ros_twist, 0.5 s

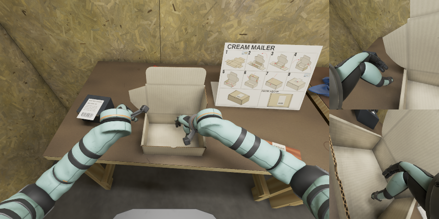R 467 -73 829, -1 3 -100, 88 47 0, 56, tips 13 5 105, 17 74 105, 3 73 105. L 485 122 909, 31 -34 -89, -76 -65 -2, 24, tips 13 -21 104, 18 -57 105, 4 -59 105. Base. Head 0 45. Camera 124 0 1392, 63 0 -77, 0 -100 0

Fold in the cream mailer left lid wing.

right_twist: {linear: {x: -0.008, y: 0.012, z: -0.082}, angular: {x: -0.04, y: -0.04, z: 0.00}}
right_gripper: {position: 0.055}
right_thumb: {thumb_x: 0.000, thumb_y: 0.000, thumb_z: 0.000}
right_index: {index_x: 0.000, index_y: 0.000, index_z: 0.000}
right_middle: {middle_x: 0.000, middle_y: 0.000, middle_z: 0.000}
left_twist: {linear: {x: 0.095, y: 0.071, z: 0.050}, angular: {x: -0.53, y: -0.20, z: -1.06}}
left_gripper: {position: 0.018}
left_thumb: {thumb_x: 0.000, thumb_y: 0.000, thumb_z: 0.000}
left_index: {index_x: 0.000, index_y: 0.002, index_z: -0.001}
left_middle: {middle_x: 0.000, middle_y: 0.004, middle_z: 0.000}
cmd_vel: {linear: {x: 0.000, y: 0.000}, angular: {z: 0.000}}
head: {pan: 0.00, tilt: 0.00}
